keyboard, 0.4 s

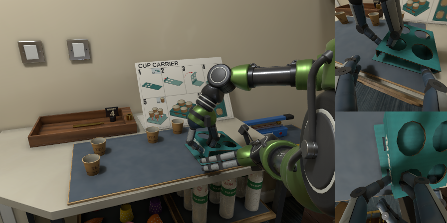R 108 395 680, 7 100 2, 95 -7 30, 0, tips 0 -7 140, 12 8 144, -12 8 144. L 165 406 641, -53 52 67, 82 11 56, 126, tips 0 75 146, 12 -74 147, -12 -74 147. Base. Camera 1257, -1 36 93, 100 2 0

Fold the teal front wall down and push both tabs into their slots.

R> a5 f6 s1 l1 middle 0 -2 -1 L> x1
